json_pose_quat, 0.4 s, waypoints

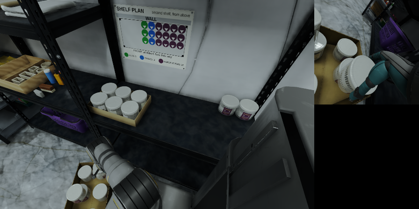R 489 -163 157, 0 0 -100, 94 -34 0, 81, tips 12 -19 99, 18 94 102, 3 86 105. Base. Head -69 45. Camera -32 82 1181, 25 -66 -71, -94 -35 0
{"arm": {"position": [0.489, -0.163, 0.157], "rotation": [0.002, 0.819, 0.574, 0.001], "gripper": 0.081, "thumb": [0.012, -0.019, 0.099], "index": [0.018, 0.094, 0.102], "middle": [0.003, 0.086, 0.105]}, "base": [0.000, 0.000, 0.000], "head": [-1.212, 0.785]}

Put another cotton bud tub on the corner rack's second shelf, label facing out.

{"arm": {"rotation": [0.001, 0.819, 0.574, 0.000], "gripper": 0.077, "thumb": [0.013, -0.004, 0.104], "index": [0.018, 0.081, 0.107], "middle": [0.003, 0.081, 0.106]}, "head": [-1.210, 0.786]}
